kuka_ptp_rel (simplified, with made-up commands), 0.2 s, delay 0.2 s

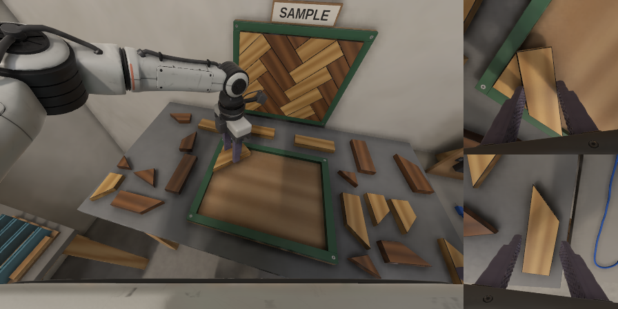R joints 74 128 -95 121 -91 70 12, 156 -552 47, 0 0 -100, -33 -94 0, 59. L joints 98 4 -113 71 106 -72 2, 507 0 54, 0 0 -100, -87 -50 0, 48. Torso joints 387. Base. Head 0 52. Camera 146 0 500, 62 0 -78, 0 -100 0

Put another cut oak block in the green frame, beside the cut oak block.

R: PTP_REL {A1 -0.18, A2 -0.63, A3 -0.98, A4 -0.36, A5 -0.51, A6 -0.95, A7 0.34}
R: GRIP(18.9)
L: PTP_REL {A1 0.44, A2 -0.60, A3 -1.15, A4 1.67, A5 -2.15, A6 1.01, A7 2.95}
L: GRIP(63.5)
